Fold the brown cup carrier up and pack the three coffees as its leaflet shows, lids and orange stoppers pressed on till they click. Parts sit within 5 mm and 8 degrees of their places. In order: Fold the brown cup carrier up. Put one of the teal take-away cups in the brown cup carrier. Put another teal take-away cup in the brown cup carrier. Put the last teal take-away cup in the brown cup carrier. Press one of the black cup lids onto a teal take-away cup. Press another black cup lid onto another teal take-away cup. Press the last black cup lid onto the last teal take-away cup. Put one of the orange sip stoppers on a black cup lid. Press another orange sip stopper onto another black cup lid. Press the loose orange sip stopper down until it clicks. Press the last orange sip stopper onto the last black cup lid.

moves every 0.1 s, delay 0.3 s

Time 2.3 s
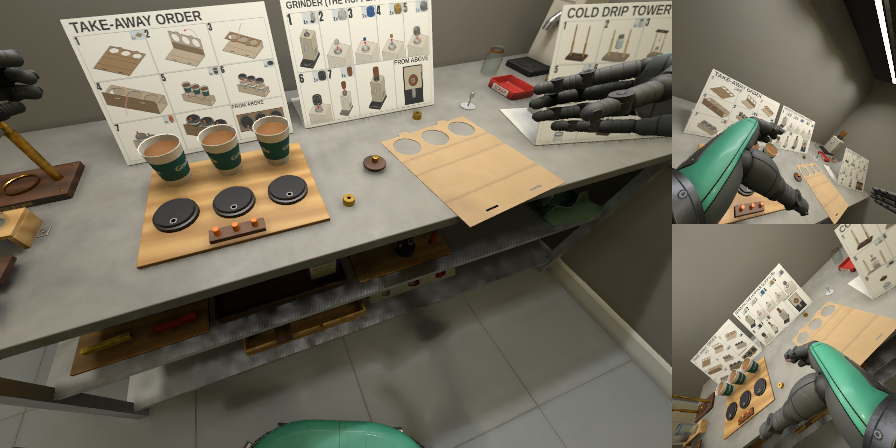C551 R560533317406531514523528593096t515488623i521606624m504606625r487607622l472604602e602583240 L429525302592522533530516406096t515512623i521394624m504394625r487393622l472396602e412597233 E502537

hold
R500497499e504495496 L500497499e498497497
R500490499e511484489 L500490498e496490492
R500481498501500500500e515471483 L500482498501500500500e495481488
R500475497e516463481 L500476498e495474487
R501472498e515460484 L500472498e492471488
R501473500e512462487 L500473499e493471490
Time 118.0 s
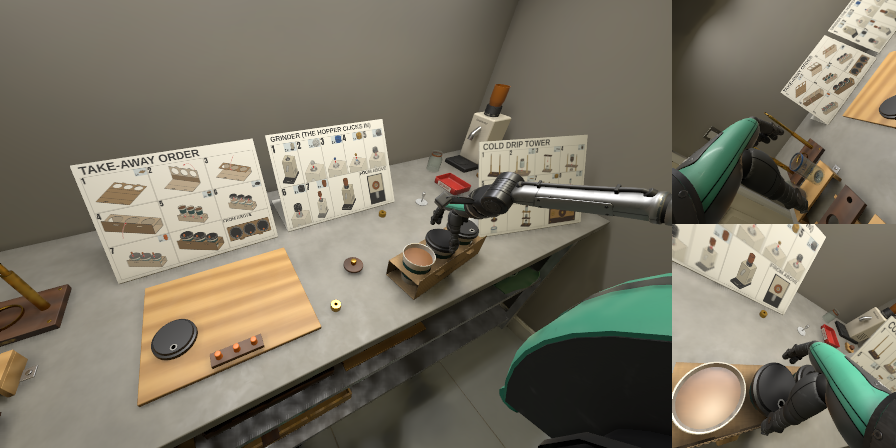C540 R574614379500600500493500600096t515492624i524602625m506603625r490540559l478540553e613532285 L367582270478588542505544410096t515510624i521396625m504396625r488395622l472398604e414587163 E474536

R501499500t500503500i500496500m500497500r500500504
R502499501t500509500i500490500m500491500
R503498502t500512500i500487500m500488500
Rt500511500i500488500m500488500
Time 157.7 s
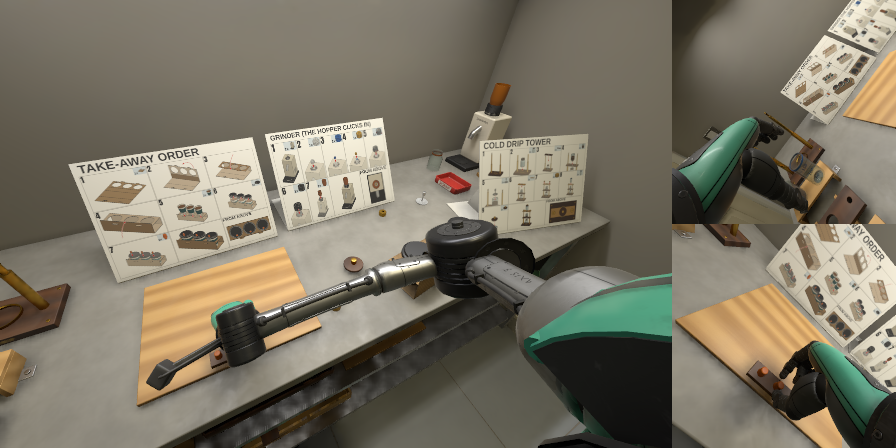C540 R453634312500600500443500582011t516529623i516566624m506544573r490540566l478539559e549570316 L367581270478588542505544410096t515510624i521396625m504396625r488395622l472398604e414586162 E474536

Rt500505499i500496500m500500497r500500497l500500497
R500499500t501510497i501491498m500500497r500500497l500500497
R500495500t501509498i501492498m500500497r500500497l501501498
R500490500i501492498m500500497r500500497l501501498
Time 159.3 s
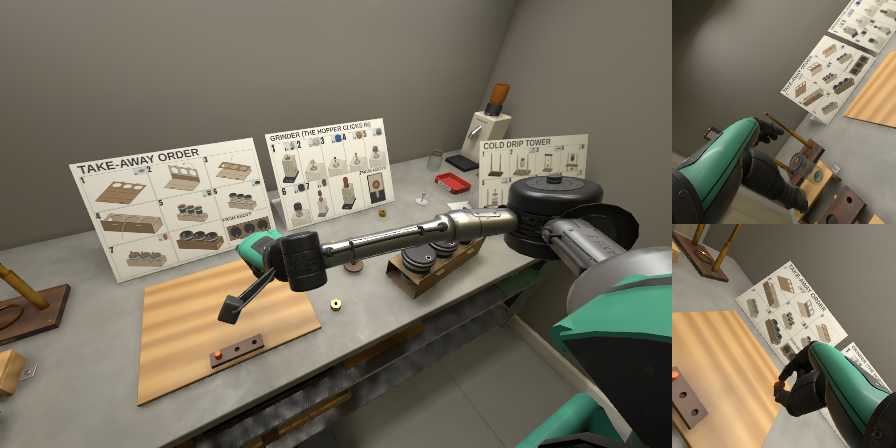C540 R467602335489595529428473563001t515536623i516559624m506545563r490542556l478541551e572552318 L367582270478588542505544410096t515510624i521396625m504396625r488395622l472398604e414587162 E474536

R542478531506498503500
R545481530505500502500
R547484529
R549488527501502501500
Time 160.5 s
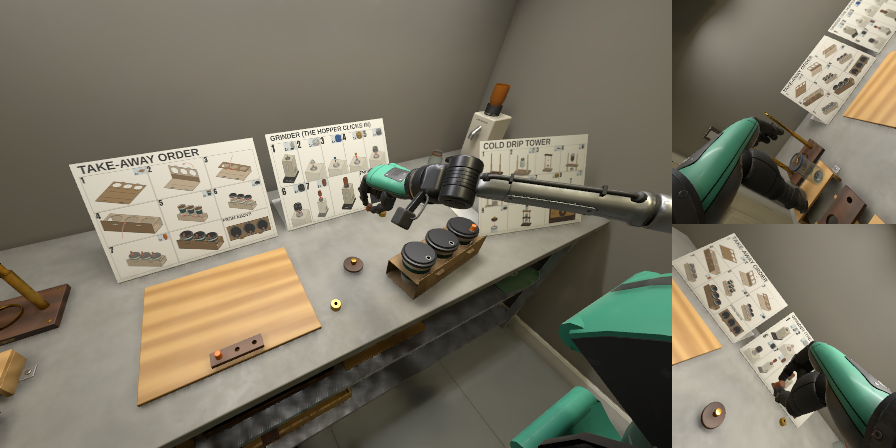C540 R524585368488591539433463565001t515536623i516559624m506545563r490542556l478541551e613537286 L367582270478588542505544410096t515510624i521396625m504396625r488395622l472398604e414587162 E474536

R554515507489513498500
R554518506489514498500
R553519505488514499500
R552520504488514500500
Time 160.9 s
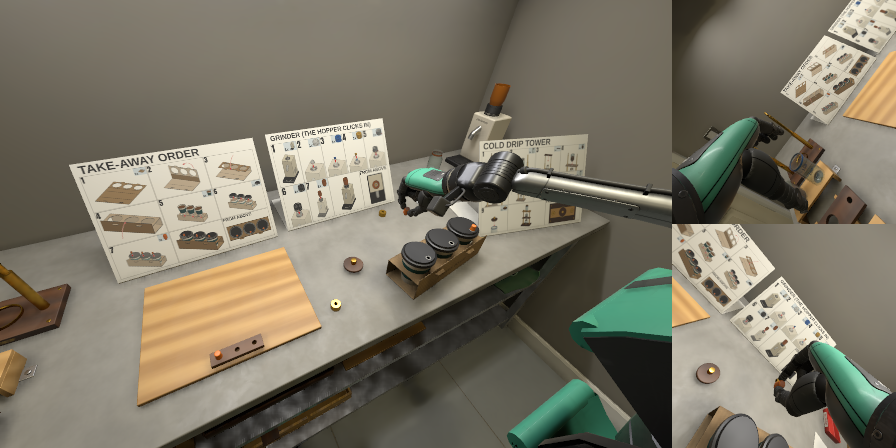C540 R546590372496596528444474579001t515536623i516559624m506545563r490542556l478541551e617535278 L367582270478588542505544410096t515510624i521396625m504396625r488395622l472398604e414587163 E474536

R550521502488514500500
R546522501489513501500
R536520500491510501500
R523515500494507500500
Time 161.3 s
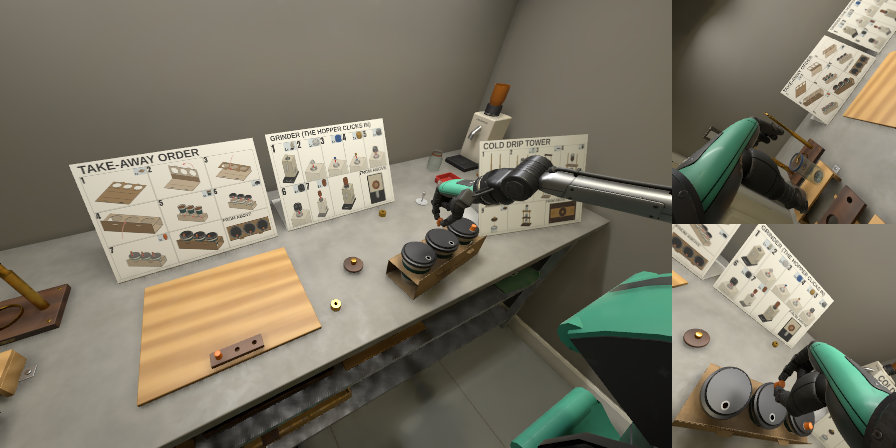C540 R568599373500599512461489591001t515536623i516559624m506545563r490542556l478541551e618534274 L367582270478588542505544410096t515510624i521396625m504396625r488395622l472398604e414587162 E474536

R511509500497504500500
R504504500
hold
R500499500
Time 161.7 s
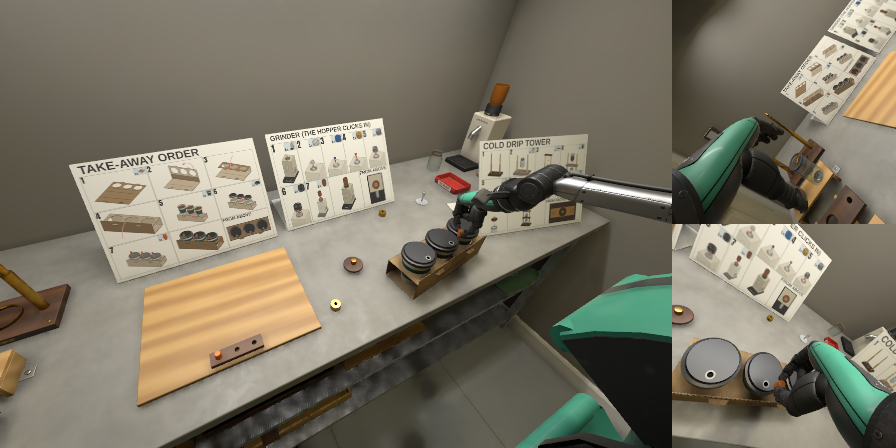C540 R581606373500600500473500596001t515536623i516559624m506545563r490542556l478541551e618533274 L367582270478588542505544410096t515510624i521396625m504396625r488395622l472398604e414587162 E474536

hold
Rt502509497r500501499
hold
hold
R496504501
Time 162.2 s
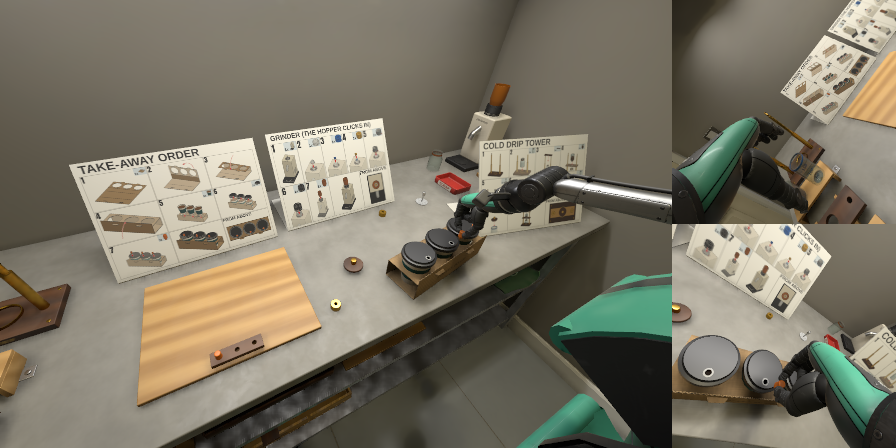C540 R582607373500600500474500597001t515536623i516559624m506545563r490542556l478541551e618533274 L367582270478588542505544410096t515510624i521396625m504396625r488395622l472398604e414587162 E474536

R493507502
R491510502
R492510501
R495511500
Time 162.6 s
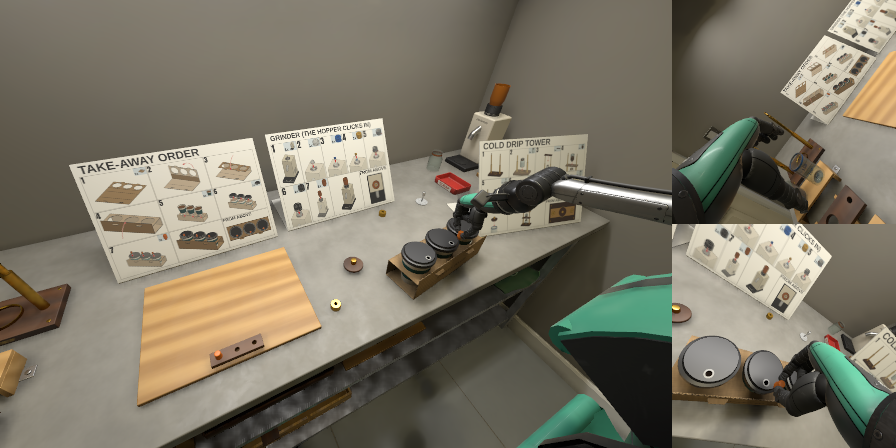C540 R581608373500600500474500597001t516536623i516559624m506545563r490543556l478542551e618534275 L367582270478588542505544410096t515510624i521396625m504396625r488395622l472398604e414587163 E474536

R498511500
R500507500
R500503500
R500500500
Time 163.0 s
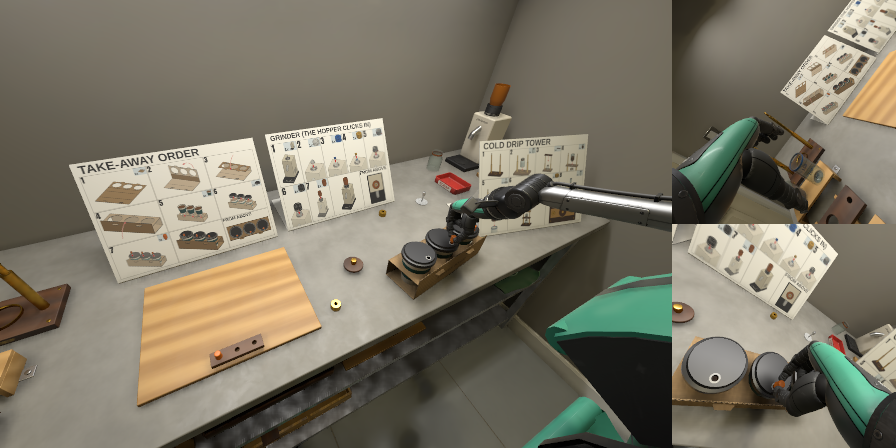C540 R578612374500600500474500597001t516536623i516559624m506545563r490543556l478542551e617534277 L367582270478588542505544410096t515510624i521396625m504396625r488395622l472398604e414587162 E474536

hold
Rt500507498i501493498
R500499500t500502499i500498499
R500498500t500499500i500501500
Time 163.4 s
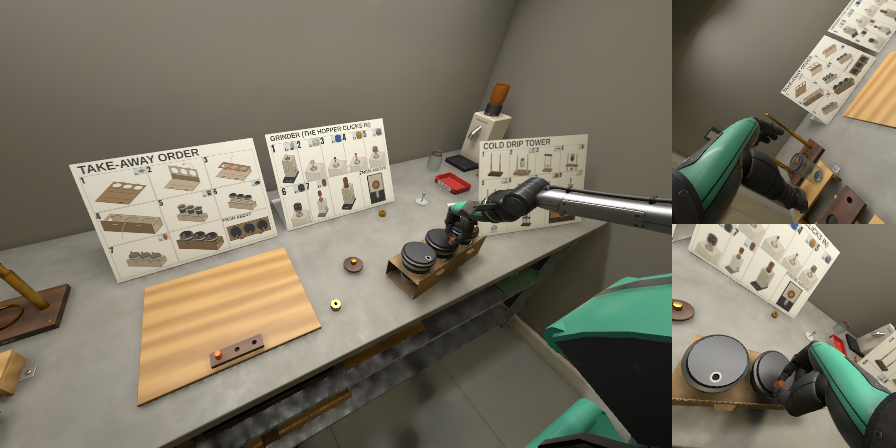C540 R578613374500600500474500597001t516536623i516559624m506545563r490543556l478542551e617535278 L367582270478588542505544410096t515510624i521396625m504396625r488395622l472398604e414587163 E474536

R500498500t500499500i500501500
R500497500t500498500i500502500
R500491500t500498500i500502500
R501486498t500493500i500506500m500500502r500499501l500499501
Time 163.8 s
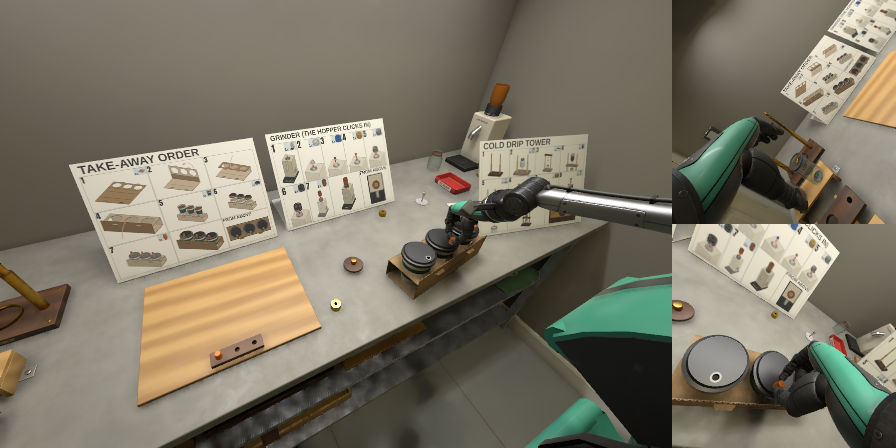C540 R578613374500600500474500597003t515535623i516560624m506545563r490543556l478542551e617535278 L367582270478588542505544410096t515510624i521396625m504396625r488395622l472398604e414587162 E474536

R504488485t500486501i499513501r500497503l500499504e506498484
R507495474t500484501i499515501m500499507r500498506l500499503e509496473
R507499478t500488501m500500506l501499506
R503501491t500493501m500500506r500500503l501499504
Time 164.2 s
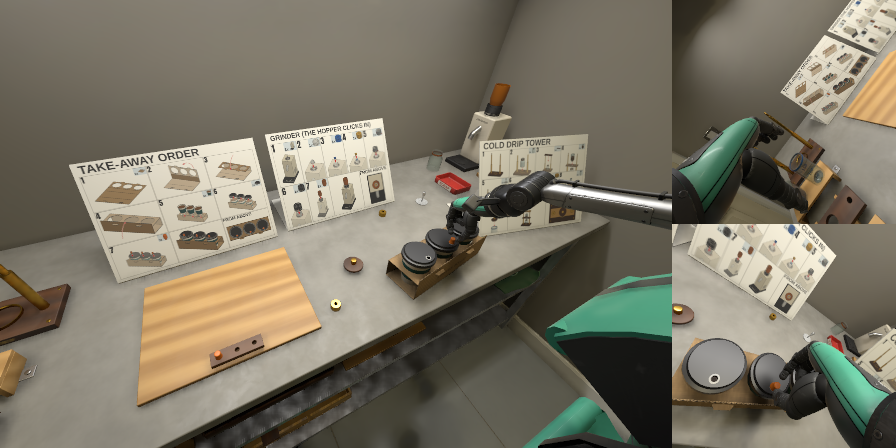C540 R578609373500600500474500597010t515530623i516565624m506545564r490542557l478541552e617534277 L367582270478588542505544410096t515510624i521396625m504396625r488395622l472398604e414587162 E474536

R500503500i500502500m500499505r500500502l501499504
R499506501m500499504r500500502
Rr500500502
Rr500500502
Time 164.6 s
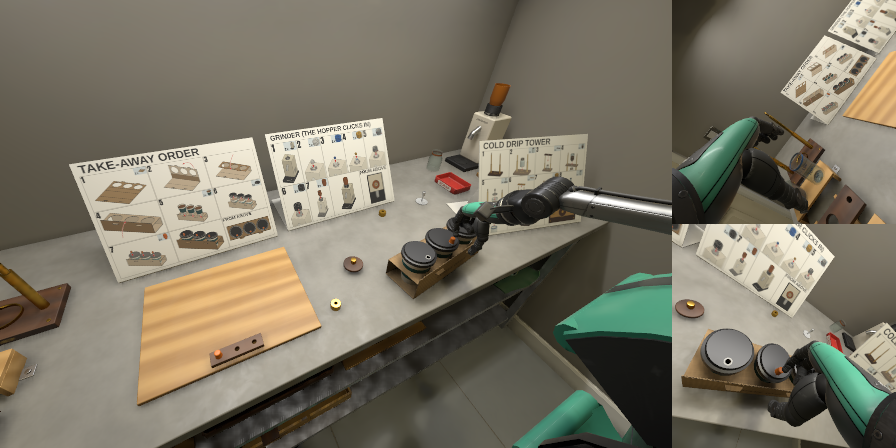C540 R580609366500600500474500597031t515515624i515578625m506544571r490540562l479539558e620533270 L367581270478588542505544410096t515510624i521396625m504396625r488395622l472398604e414587163 E474536

R501501499i500501501r500500502
Ri500501501
hold
hold
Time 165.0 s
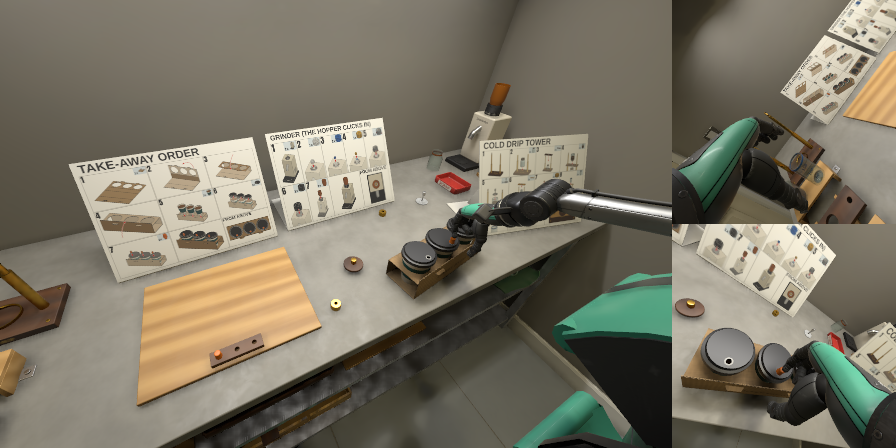C540 R580610366500600500474500597032t515514625i515579625m506543574r490540565l479539559e620533270 L367581270478588542505544410096t515510624i521396625m504396625r488395622l472398604e414586163 E474536

R500500500
R500498500
R501498500
R501499499
R501503498
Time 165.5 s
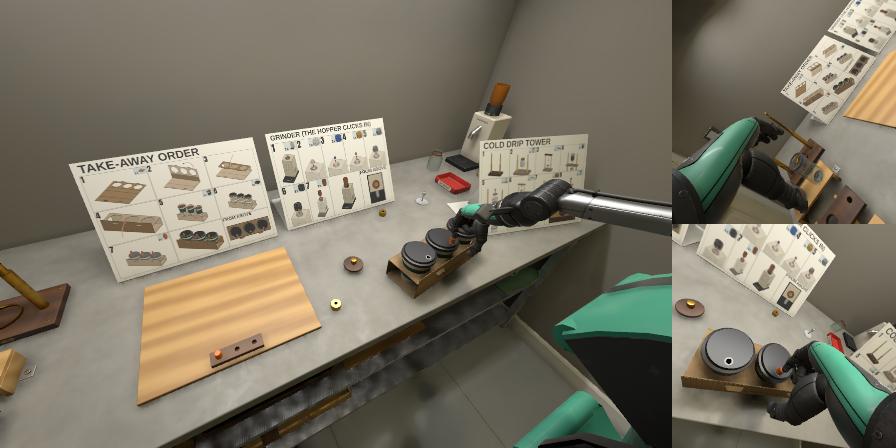C540 R580610366500600500474500597032t515514625i515579626m506543574r490540566l479539559e620533270 L367581270478588542505544410096t515510624i521396625m504396625r488395622l472398604e414586163 E474536

R501507497
R502509497
R503512497
R503512498i501499500
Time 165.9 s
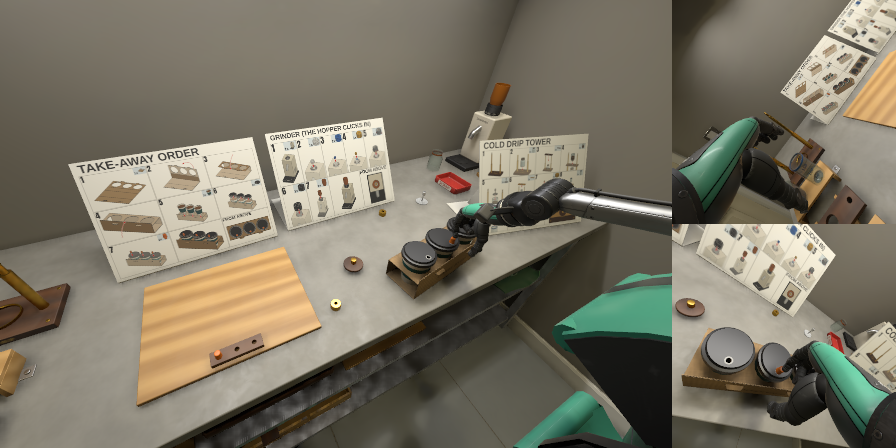C540 R581610365500600500474500597032t515514625i515579626m506543574r490540566l479539559e620533269 L367581270478588542505544410096t515510624i521396625m504396625r488395622l472398604e414586162 E474536

R503511498
Ri501498500
Ri500497500
hold
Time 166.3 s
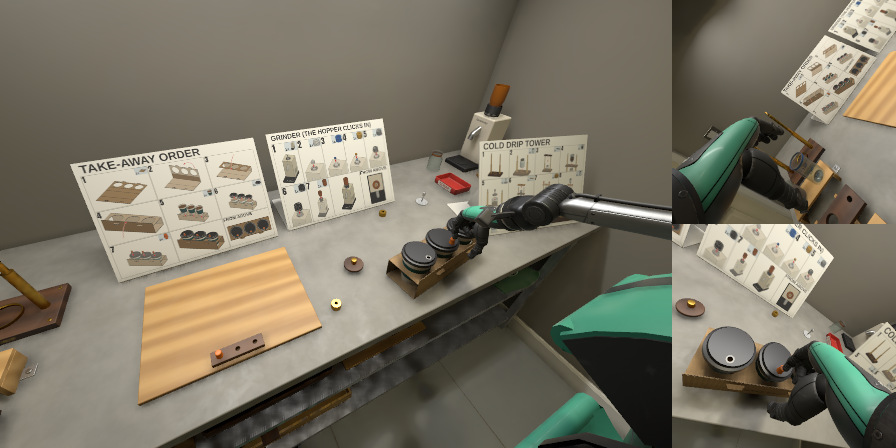C540 R581610366499600503474497596033t515514625i515581626m506543574r490540566l479539559e620532270 L367582270478588542505544410096t515510624i521396625m504396625r488395622l472398604e414587163 E474536

hold
Ri500496500
R501508499
R500503500
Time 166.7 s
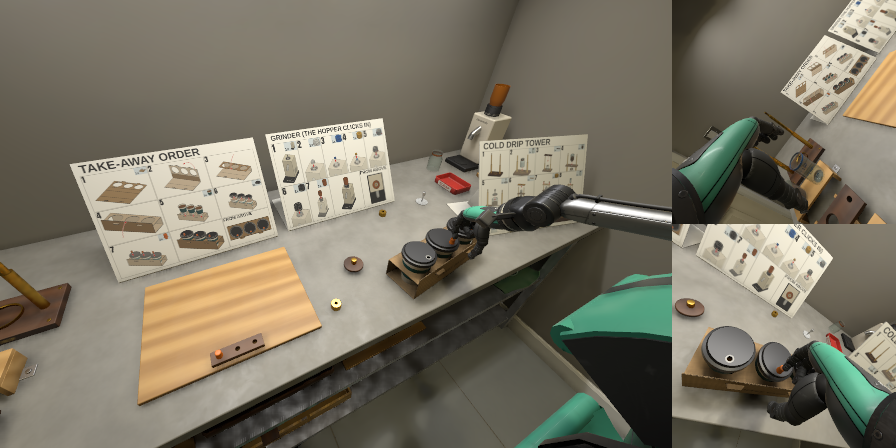C540 R581610366499600503474497596033t515514625i515581625m506543574r490540566l479539559e620532269 L367582270478588542506544410096t515510624i521396625m504396625r488395622l472398604e414587163 E474536

R499498502
R499494502
R502490504
R511489508i500501500
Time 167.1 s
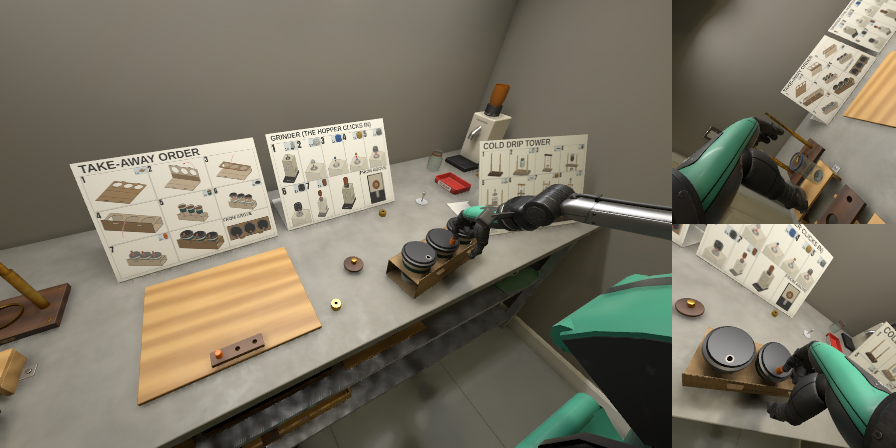C540 R581610365499600502474498597032t515514625i515578625m506543574r490540566l479539559e620532269 L367581270478588542505544410096t515510624i521396625m504396625r488395622l472398604e414587163 E474536

R519491514i500502500
R525496518
R527499520
R527501521
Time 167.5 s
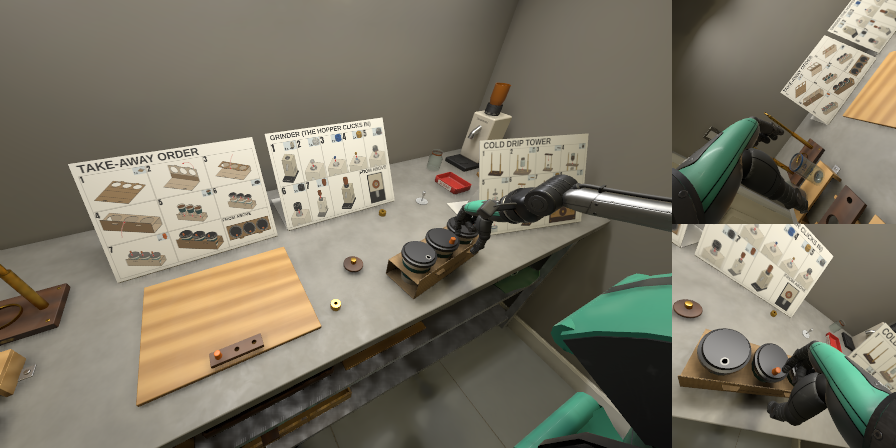C540 R582607367500600500474500597031t515514625i515577625m506543574r490540566l479539559e620532269 L367581270478588542505544410096t515510624i521396625m504396625r488395622l472398604e414586162 E474536

R525502519
R520505515
R514506510
R507506505
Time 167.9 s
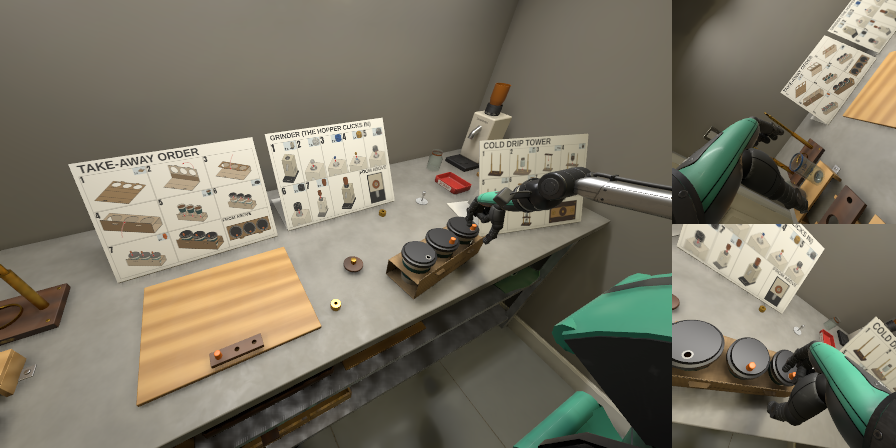C540 R593606375500600500474500597032t515514625i515579625m506543574r490540566l479539559e619533273 L367581270478588542505544410096t515510624i521396625m504396625r488395622l472398604e414586162 E474536

R503504501
R500504499
R500503499
R500502500
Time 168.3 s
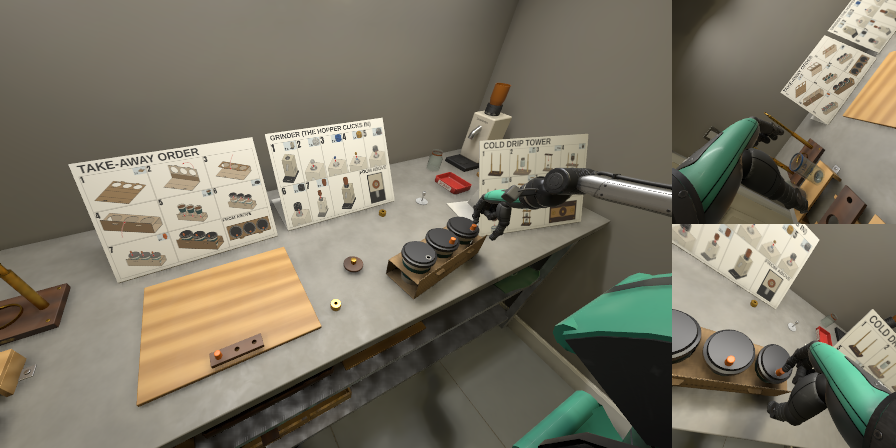C540 R599609379500600500474500597032t515514625i515579625m506543574r490540566l479539559e617535277 L367581270478588542505544410096t515510624i521396625m504396625r488395622l472398604e414586162 E474536

hold
R500501500
hold
Ri500501501
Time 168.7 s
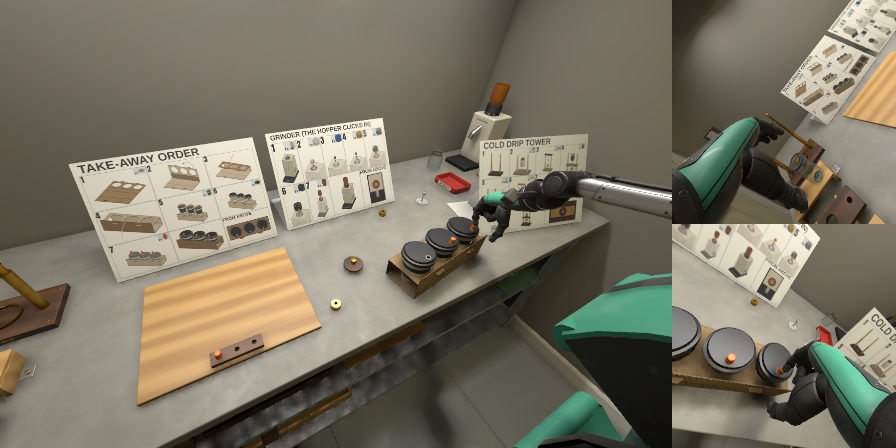C540 R599610379500600500474500597032t515514625i515579625m506543574r490540566l479539559e617535277 L367581270478588542505544410096t515510624i521396625m504396625r488395622l472398604e414586163 E474536

hold
hold
R500499500i500502500
R500498501
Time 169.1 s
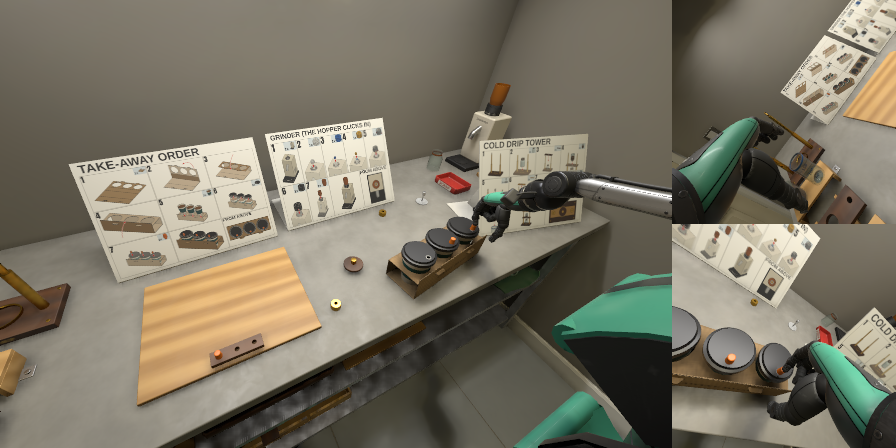C540 R599610380500600500474500597032t515514625i515579625m506543574r490540566l479539559e617535277 L367581270478588542505544410096t515510624i521396625m504396625r488395622l472398604e414586163 E474536

R501498501
R502500501i500499500
R502504499
R501508498
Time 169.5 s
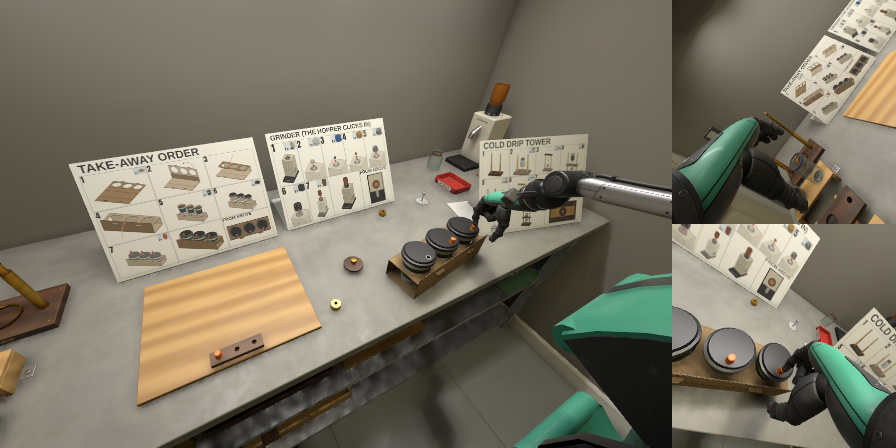C540 R599609379500600500474500597033t515514625i515580626m506543574r490540566l479539559e617535277 L367581270478588542505544410096t515510624i521396625m504396625r488395622l472398604e414586162 E474536

R502510497
R502513497
Ri500499500
R502512498
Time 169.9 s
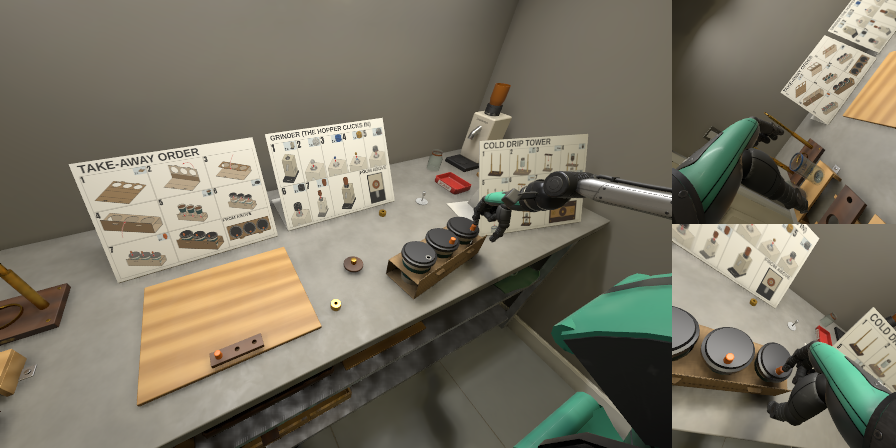C540 R600610380499600501474499597032t515514625i515580626m506543574r490540566l479539559e617535278 L367581270478588542505544410096t515510624i521396625m504396625r488395622l472398604e414586163 E474536

Ri501498500
hold
hold
R501505499i500497500
